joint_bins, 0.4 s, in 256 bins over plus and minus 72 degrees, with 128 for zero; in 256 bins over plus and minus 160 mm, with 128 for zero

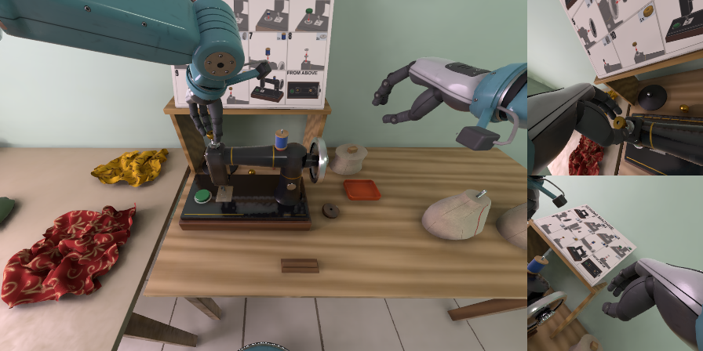R joints 118 77 -88 134 50 -48 58, 532 -236 368, 55 18 -81, 77 25 58, 22, tips 15 28 124, 23 65 126, 7 65 125. L joints 139 14 -121 93 92 -85 113, 568 124 289, 0 0 -100, -73 -69 0, 30, tips 15 -24 124, 23 -69 125, 6 -69 126. Torso joints 225. Base. Head 0 46. Camera 184 0 540, 70 0 -72, 0 -100 0

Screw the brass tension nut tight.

128 128 128 128 128 128 128 58 128 128 128 128 128 128 128 128 128 113 104 126 74 156 88 173 79 128 128 128 128 128 128 128 128 128 128 128 128 128 128 128
